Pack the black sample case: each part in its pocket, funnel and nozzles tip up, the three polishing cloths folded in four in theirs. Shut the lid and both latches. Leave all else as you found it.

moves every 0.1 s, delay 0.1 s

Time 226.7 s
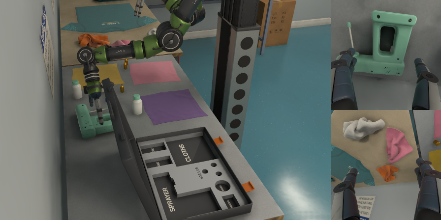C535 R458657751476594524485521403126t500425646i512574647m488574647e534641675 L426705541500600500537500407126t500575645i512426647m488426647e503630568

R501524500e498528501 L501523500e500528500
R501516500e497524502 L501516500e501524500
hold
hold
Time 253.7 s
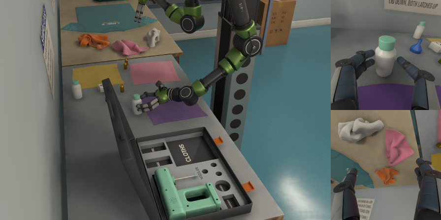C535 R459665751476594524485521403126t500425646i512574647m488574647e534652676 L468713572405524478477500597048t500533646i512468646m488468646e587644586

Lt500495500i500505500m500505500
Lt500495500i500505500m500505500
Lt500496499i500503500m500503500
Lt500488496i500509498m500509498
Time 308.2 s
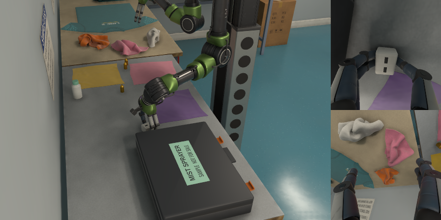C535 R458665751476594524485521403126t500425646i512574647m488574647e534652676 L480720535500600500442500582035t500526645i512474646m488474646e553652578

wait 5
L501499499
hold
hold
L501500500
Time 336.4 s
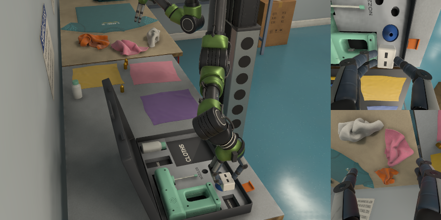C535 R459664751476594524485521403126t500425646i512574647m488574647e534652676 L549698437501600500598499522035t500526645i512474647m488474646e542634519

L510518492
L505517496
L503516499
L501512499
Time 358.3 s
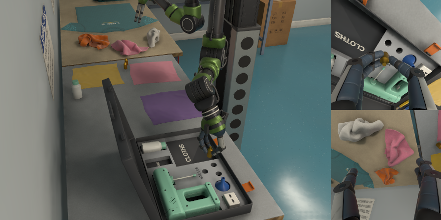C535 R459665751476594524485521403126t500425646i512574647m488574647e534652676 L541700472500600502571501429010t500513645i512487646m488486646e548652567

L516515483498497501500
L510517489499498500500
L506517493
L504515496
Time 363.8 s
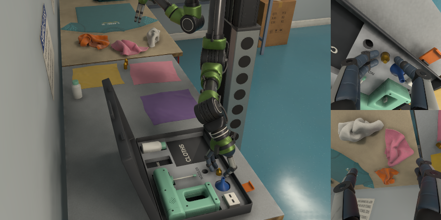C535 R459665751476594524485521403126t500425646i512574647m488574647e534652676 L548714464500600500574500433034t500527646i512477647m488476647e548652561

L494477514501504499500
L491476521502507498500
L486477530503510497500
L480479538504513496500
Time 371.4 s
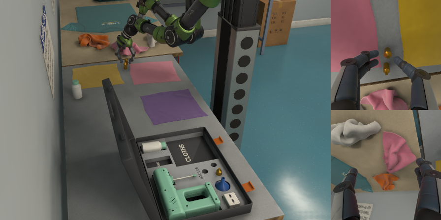C535 R459679751476594524485521403126t500425646i512574647m488574647e534666676 L440712686500600500400500504032t500526646i512476646m488476646e513648619

hold
Lt500499499
L500501499t500495499i500503500m500503500
L499502498t500497500
L497504498t500497499
L496505498t500500501
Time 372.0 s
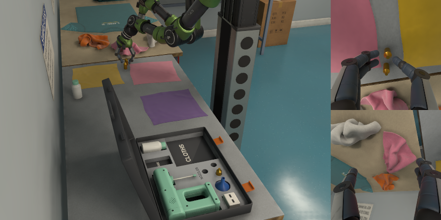C535 R459679751476594524485521403126t500425646i512574647m488574647e534666676 L440713686500600500400500504027t500522645i512478646m488478646e513647619

L496506498
L498507497
L499507498
L500508499
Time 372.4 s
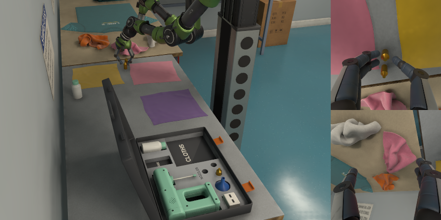C535 R458679751476594524485521403126t500425646i512574647m488574647e534667676 L439715685500600500400500504026t500522646i512479646m488479646e512647619

L501507499
L501506499
L501504499t500500499
hold
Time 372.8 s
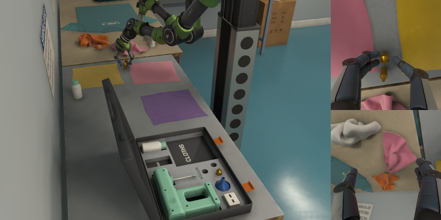C535 R459679751476594524485521403126t500425646i512574647m488574647e534666676 L439717685500600500400500504026t500522646i512479646m488479646e511646619

hold
hold
Lt500496500i500504500m500504500
Lm500505500
Lt500496500i500504500
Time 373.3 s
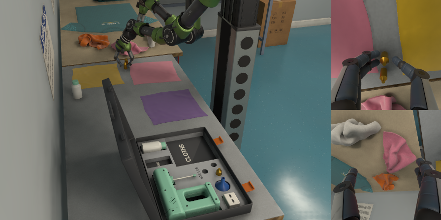C535 R459679751476594524485521403126t500425646i512574647m488574647e534666676 L438718685500600500400500504025t500522645i512480646m488480646e511646620

Lt500496500i500504500m500505500
Lt500496500i500504500m500505500
Lt500496500i500504500m500505500
Lt500501500i500505500m500501500
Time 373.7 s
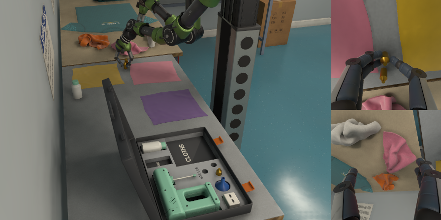C535 R459679751476594524485521403126t500425646i512574647m488574647e534666676 L438718685500600500400500504014t500516645i512485646m488485647e511646620

Lt500499499i500501499m500502499
Lt500494498i500503499m500505498
Lt500491497i500504498m500506498
hold
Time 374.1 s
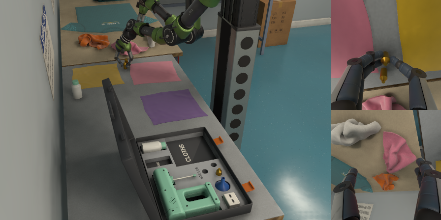C535 R459679751476594524485521403126t500425646i512574647m488574647e534667676 L439718685500600500400500504013t500516645i512486646m488487647e511646620

Li500505498
Lt500494498m500506498
hold
hold
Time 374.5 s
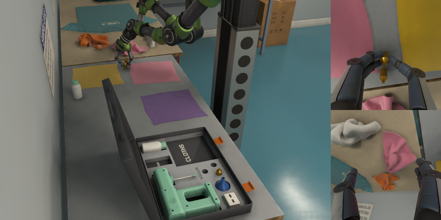C535 R459679751476594524485521403126t500425646i512574647m488574647e534667676 L438718685500600500400500504011t500515645i512486646m488487647e511646620

L501497499
L501495499
L501491499
L501487499
L501481499
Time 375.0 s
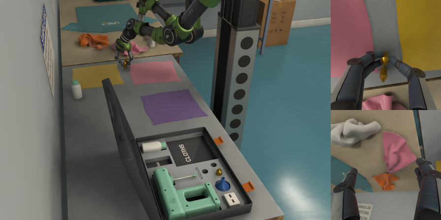C535 R459679751476594524485521403126t500425646i512574647m488574647e534666676 L438717685500600500400500504011t500515645i512486646m488487647e512646619

L502477498
L502475494500499499500
L503475488500497499500
L504478479500494499500
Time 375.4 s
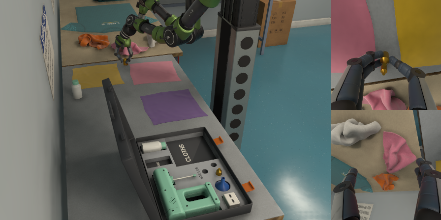C535 R459679751476594524485521403126t500425646i512574647m488574647e534666676 L439711684500600500400500504011t500515645i512486646m488487647e512648618

L506483470500491498500
L508489459500488498500
L510494450500486497500t500493498i500506498m500507498
L512498443500484497500t500492497i500507498m500508497
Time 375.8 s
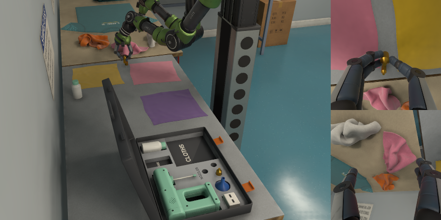C535 R459679751476594524485521403126t500425646i512574647m488574647e534666676 L440705676501600500400501495011t500515645i512486646m488487647e515652613

L513501438500483497500t500491496i500507497m500509496
L514502435500482497500
L515503434500481497500t500491497i500507497m500508497
L516502434499481497500
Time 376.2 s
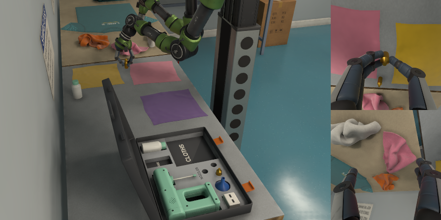C535 R459679751476594524485521403126t500425646i512574647m488574647e534667676 L444705658504600501403505477010t500514644i512487646m488487646e521658602

L516502434499482497500
L517501434499482497500
L517501433500482497500
L518500434500481498500
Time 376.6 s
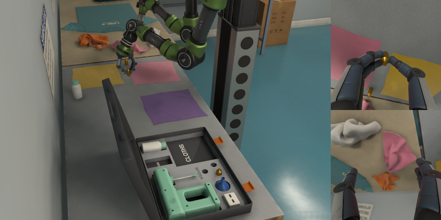C535 R459679751476594524485521403126t500425646i512574647m488574647e534667676 L449705637507600503410508458010t500514645i512487646m488487646e528663591

L519500434500481498500
L520500434499481498500
L520499435499481498500
L521499435499481498500
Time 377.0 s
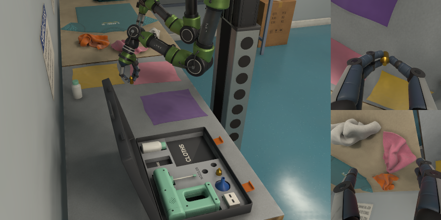C535 R459679751476594524485521403126t500425646i512574647m488574647e534667676 L455706616509599505421510440010t500514645i512487646m488487646e537666582

L522498436499481498500
L523498436499481498500
L524498436499481498500
L525497436499480498500
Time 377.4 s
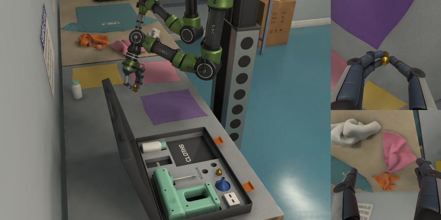C535 R459679751476594524485521403126t500425646i512574647m488574647e534667676 L461705595510599507435511425010t500514645i512487646m488487646e546667576

L525497437498480498500
L526496438498480498500
L527496438498480499500
L528496438498479499500
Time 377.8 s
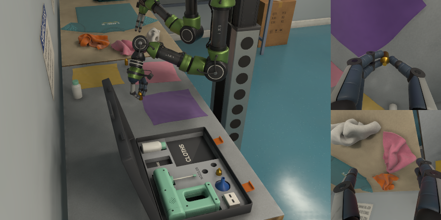C535 R459679751476594524485521403126t500425646i512574647m488574647e534667676 L469704575510599508454512412010t500514645i512487646m488487646e555667574

L528495438497479499500
L529495439497479499500
L529495439497479499500
L530495439497479499500
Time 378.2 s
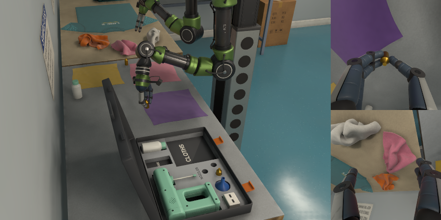C535 R459679751476594524485521403126t500425646i512574647m488574647e534667676 L478703556509599509475511404010t500514645i512487646m488487646e561666575

L531495440497479499500
L532495440497479499500
L533495440497479499500
L534496441496479499500
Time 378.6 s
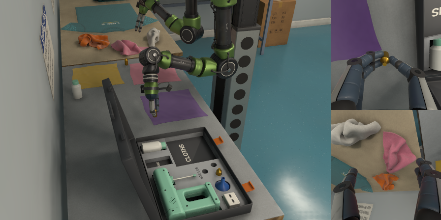C535 R459679751476594524485521403126t500425646i512574647m488574647e534667676 L488702537508599509498509400010t500514645i512487646m488487646e562666579

L534496441496479499500
L535497441496479500500
L535497441496479500500
L537498442496479500500
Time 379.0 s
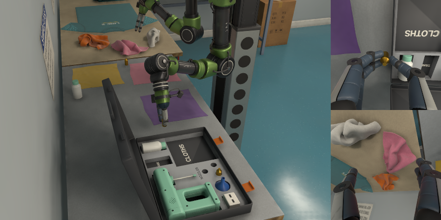C535 R459679751476594524485521403126t500425646i512574647m488574647e534667676 L499701518506599508521506403010t500514645i512487646m488487646e558666581

L537498443496479500500
L538498443496480500500
L539498443497480500500
L540498444497481501500
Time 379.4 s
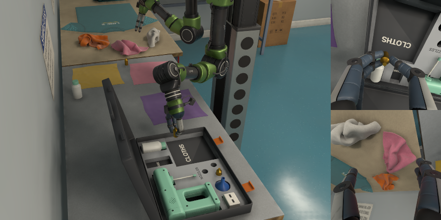C535 R459679751476594524485521403126t500425646i512574647m488574647e534667676 L510700500504600506543504410010t500514645i512487646m488487646e552667578

L540498445496481501500
L539499447496482501500
R501500500 L537501451496483501500
L533504457497486500500
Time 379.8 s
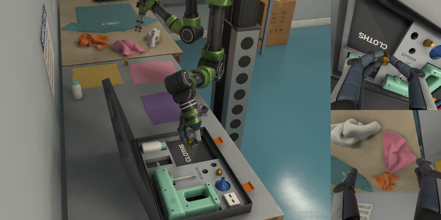C535 R459679751476594524485521403126t500425646i512574647m488574647e534667676 L523700483501600504561502421010t500514645i512487646m488487646e547667570

L528507464497488500500
L521511472498491500500
L516514480498494500500
L510517487
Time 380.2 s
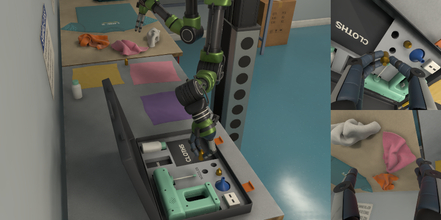C535 R459679751476594524485521403126t500425646i512574647m488574647e534667676 L532702471500600501572501431010t500514645i512487646m488487646e545666562

L506517492
L504516495
L503513497
L502510498
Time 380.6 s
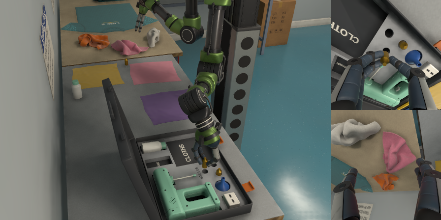C535 R459679751476594524485521403126t500425646i512574647m488574647e534667676 L535708467501600501574500433010t500514645i512487646m488487646e545666560

L502507499
hold
hold
hold
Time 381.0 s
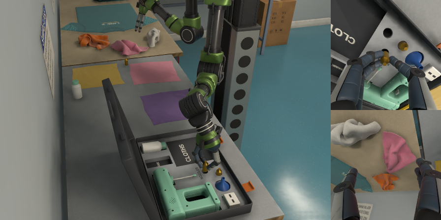C535 R459679751476594524485521403126t500425646i512574647m488574647e534667676 L535711466501600500574500433010t500514645i512487646m488487646e546666560

hold
hold
hold
L500499502
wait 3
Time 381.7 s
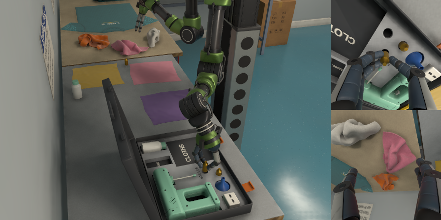C535 R459679751476594524485521403126t500425646i512574647m488574647e534667676 L535711467501600500574500433010t500514645i512487646m488487646e546666561

hold
L501501501500500501500
L501502501500499501500
L501504501
L501505501
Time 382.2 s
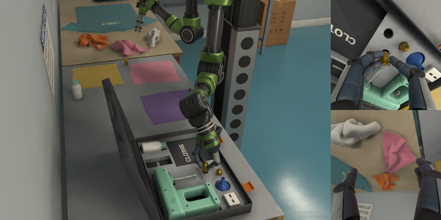C535 R459679751476594524485521403126t500425646i512574647m488574647e534667676 L535711467500600500574500433010t500514645i512487646m488487646e546666561

L501506501
L501507500
L501508500
L501507500
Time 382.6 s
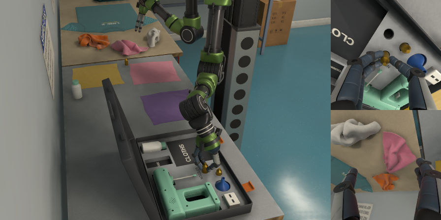C535 R459679751476594524485521403126t500425646i512574647m488574647e534667676 L535713467500600500574500433010t500514645i512487646m488487646e546666561

L501506501
L501504501
hold
hold
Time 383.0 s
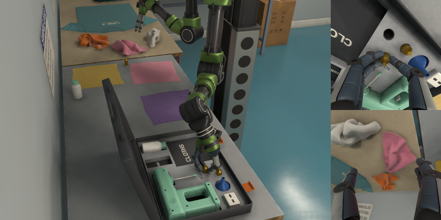C535 R459679751476594524485521403126t500425646i512574647m488574647e534667676 L535715467500600500574500433010t500514645i512487646m488487646e546666561

hold
Lt500493497i500505498m500506497
Lt500498499i500502499m500502499
Lt500501500i500499500m500499500
Lt500502500i500498500m500498500
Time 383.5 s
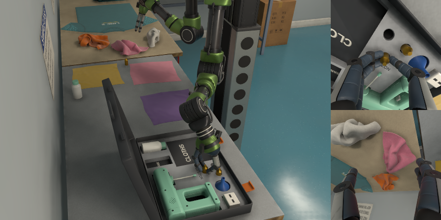C535 R459679751476594524485521403126t500425646i512574647m488574647e534667676 L535716467500600500574500433012t500515645i512486646m488487646e546666561

Lt500503500i500497500m500497500
Lt500503500i500497500m500497500
Lm500497500
Li500498500m500497500
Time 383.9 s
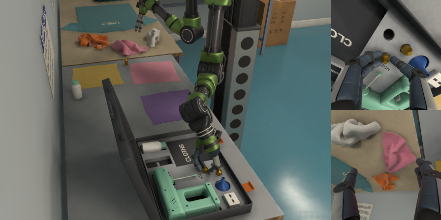C535 R459679751476594524485521403126t500425646i512574647m488574647e534667676 L535716467500600500574500433019t500519645i512483646m488483646e546666561

Lt500501500
Lt500501500
Lt500501500i500499500
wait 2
L500498500t500505500i500495500m500495500
L500496500
L500491501
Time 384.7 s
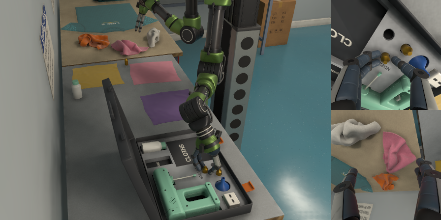C535 R459679751476594524485521403126t500425646i512574647m488574647e534667676 L535715467500600500574500433026t500522645i512479646m488479646e546666561

L500487501500500501500
L498483504500499502500
L494480507499498503500
L488478514499496504500
